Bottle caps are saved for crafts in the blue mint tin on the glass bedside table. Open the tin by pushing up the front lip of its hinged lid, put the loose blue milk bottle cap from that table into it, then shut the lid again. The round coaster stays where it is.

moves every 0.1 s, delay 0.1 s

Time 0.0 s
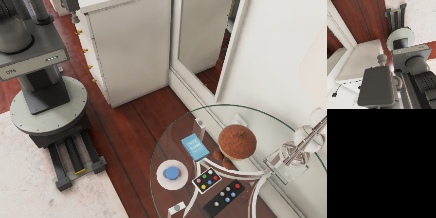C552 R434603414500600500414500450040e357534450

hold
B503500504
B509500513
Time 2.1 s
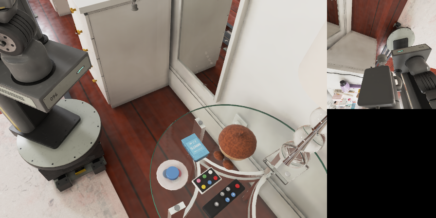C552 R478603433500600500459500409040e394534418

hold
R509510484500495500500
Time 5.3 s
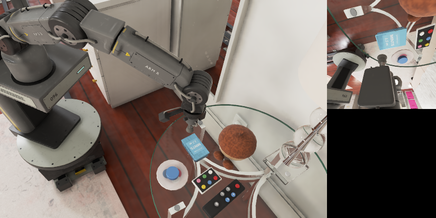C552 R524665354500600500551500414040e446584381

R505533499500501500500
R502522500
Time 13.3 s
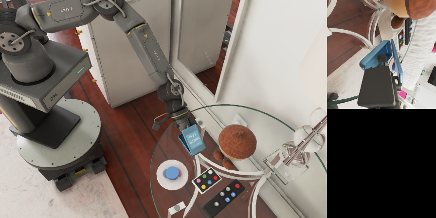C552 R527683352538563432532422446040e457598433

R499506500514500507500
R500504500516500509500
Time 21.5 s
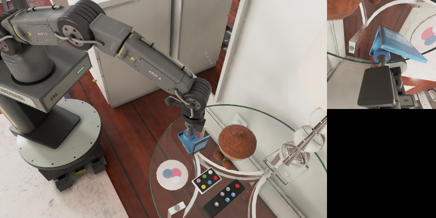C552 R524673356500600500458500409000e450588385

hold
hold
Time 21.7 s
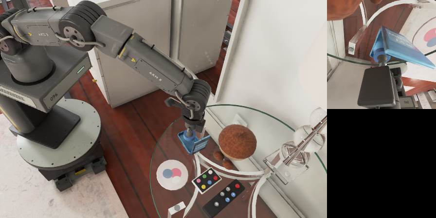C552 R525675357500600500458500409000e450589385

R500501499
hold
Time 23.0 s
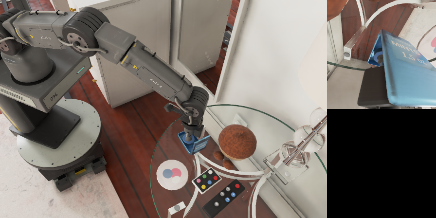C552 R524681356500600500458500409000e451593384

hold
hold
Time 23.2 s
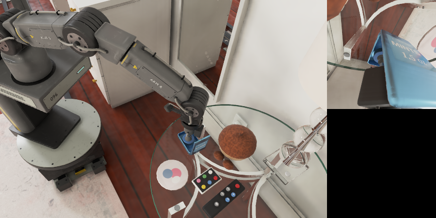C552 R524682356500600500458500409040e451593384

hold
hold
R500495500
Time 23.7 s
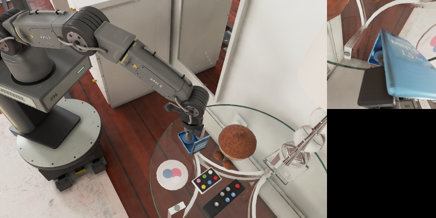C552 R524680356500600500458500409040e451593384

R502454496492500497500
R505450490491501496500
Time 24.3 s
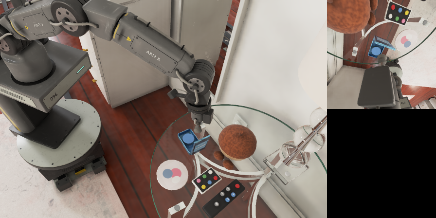C552 R530655346510598482457487410040e448580388

R504507492
R501509500
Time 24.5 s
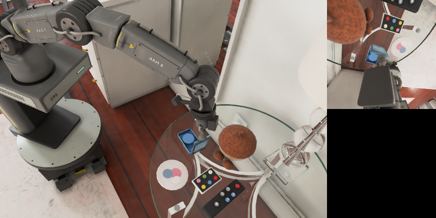C552 R532656341510597479457485411040e449586386

R500510501
R498506503
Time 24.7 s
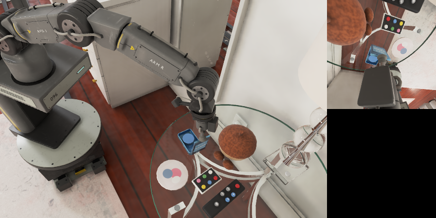C552 R532658341511597479457485411040e450587386

R497502506501500500500
R495501511504500502500
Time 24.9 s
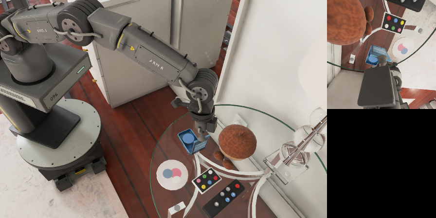C552 R532659342511597479457485411040e450586386

R492501517507500503500
R489504521508500504500
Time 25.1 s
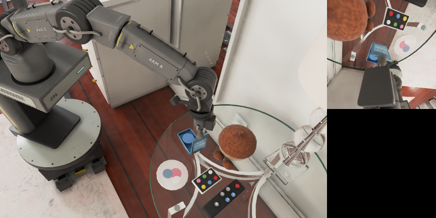C552 R530659345509598483457488410040e449585386

R488507523509500505500
R489511523510500505500
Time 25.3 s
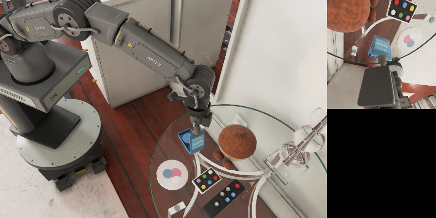C552 R528660350506599489458492410040e448583387

R490515521509500504500
R491518519506500503500
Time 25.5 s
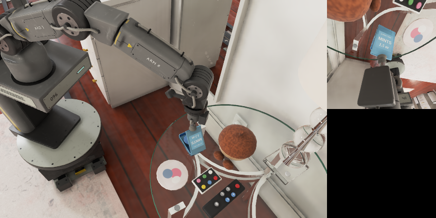C552 R525663355502600496458498409040e448582387

R492520515
R493522512
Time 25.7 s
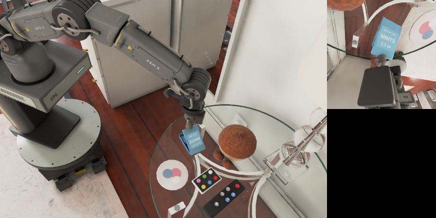C552 R523667359500600500458500409040e448582387

R495523510
R497520506
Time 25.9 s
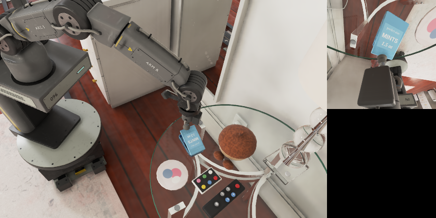C552 R522672362500600500458500409040e448582387

R499515503
R500510501
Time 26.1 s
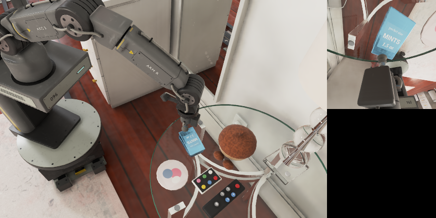C552 R521676363500600500458500409040e449583388

R500507501
R500506500
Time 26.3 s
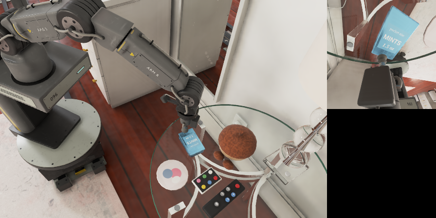C552 R521678363500600500458500409040e449585388

R500505500
R500504500
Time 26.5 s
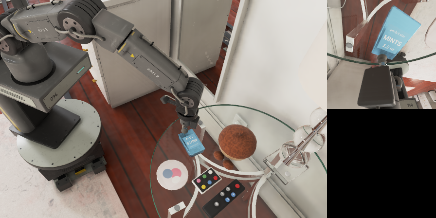C552 R521679363500600500458500409040e450585388

R500503500
R500503500
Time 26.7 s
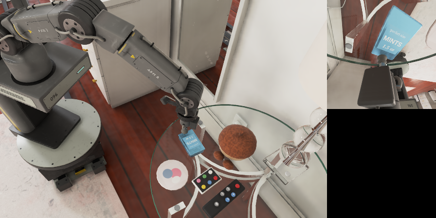C552 R521680363500600500458500409040e450586388

hold
hold
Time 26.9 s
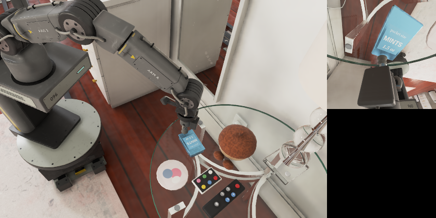C552 R521680363500600500458500409040e450586388

hold
R500491499
R500479499
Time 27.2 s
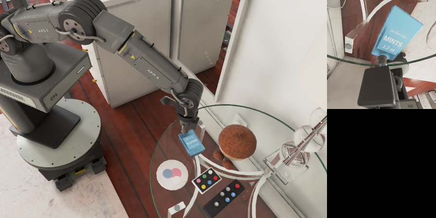C552 R521680363500600500458500409040e450586388

R498467504e492480500
R495461510
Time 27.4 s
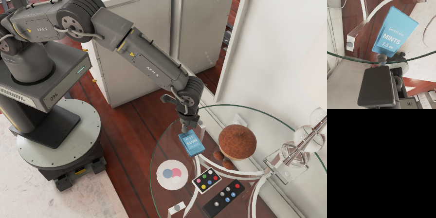C552 R521676363500600500458500409040e449583388

R494465512
R495475512
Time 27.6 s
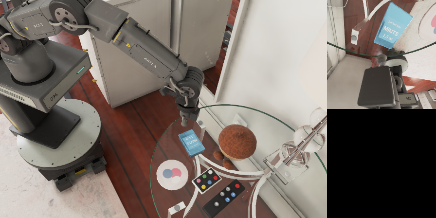C552 R520667365501600500458500409040e446577388

R497488507
hold
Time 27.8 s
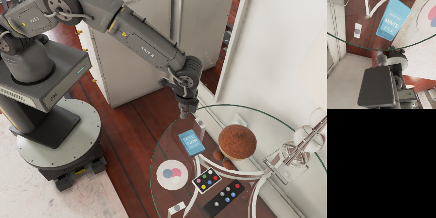C552 R519661367501600500458500409040e444572390

R500500500
hold
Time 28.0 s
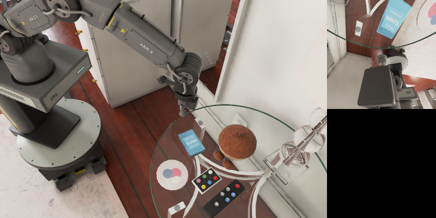C552 R519661368500600500458500409040e444572390

hold
hold
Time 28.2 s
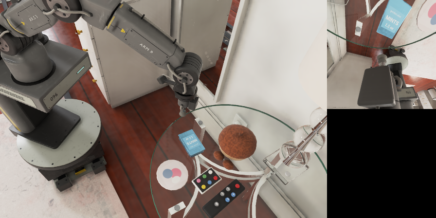C552 R518661368500600500458500409040e444572390

hold
hold
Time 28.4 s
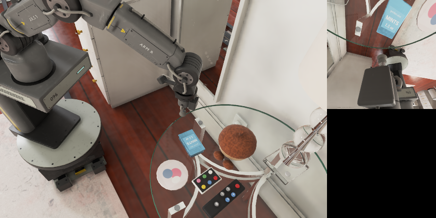C552 R518661368500600500458500409040e444572390

hold
hold
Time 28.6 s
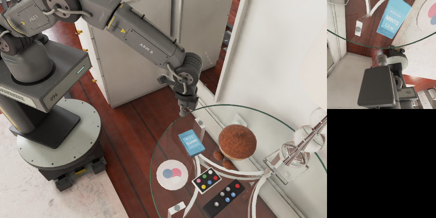C552 R518661368500600500458500409040e444572390

done
